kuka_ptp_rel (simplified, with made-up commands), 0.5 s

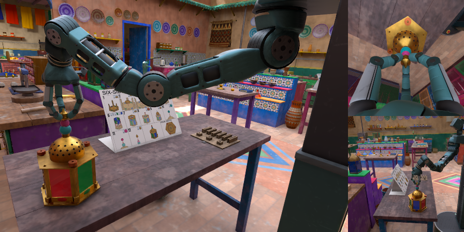R joints -53 63 65 -32 -100 -139, 484 434 272, 0 0 -100, -100 3 0, 18, tips 0 -17 152, 14 8 152, -16 9 152. Torso joints 641. Base. Camera -184 603 466, 70 -66 -29, -67 -74 6

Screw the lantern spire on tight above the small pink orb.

PTP_REL {A1 -0.95, A2 11.90, A3 -27.99, A4 -9.05, A5 -9.18, A6 37.82}
GRIP(3.2)
